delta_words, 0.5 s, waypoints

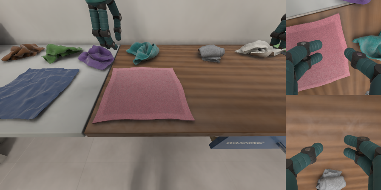R 368 84 272, -17 99 -1, -98 -17 -8, 33, tips 0 -25 145, 12 25 146, -12 24 147. L -88 100 342, 6 98 18, 25 -19 95, 35, tips 0 26 145, 12 -25 146, -12 -25 146. Base. Head 0 45. Camera 1035, 0 71 71, 100 0 0

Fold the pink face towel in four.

R left 56 down 5 away 19 tipaway 2 ccw 17 tipright 2 close 5t500501501i500498501m500499500 L left 2 down 5 away 4 tipnear 2 ccw 3 close 13t500494499i500504499m500504499
